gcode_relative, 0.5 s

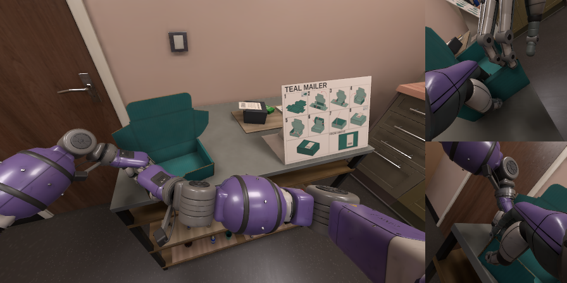R 469 94 909, 39 30 -87, 68 54 49, 42, tips 15 19 124, 21 74 126, 4 78 124, -13 75 122. L 552 123 861, 1 -6 -100, -13 99 -7, 3, tips 16 -43 123, 23 -62 125, 4 -61 124, -12 -61 120. Base. Head -14 40. Camera 170 -21 1312, 74 -19 -64, -25 -97 0

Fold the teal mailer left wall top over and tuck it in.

T1 G91 G1 X0.2 Y-1.3 Z-9.3 A0.0 B0.0 C0.0 S28.2
T1 M100 (middle) 0.0 -4.5 2.1
T2 G91 G1 X-0.1 Y0.1 Z-3.7 A0.0 B0.0 C0.0 S0.0
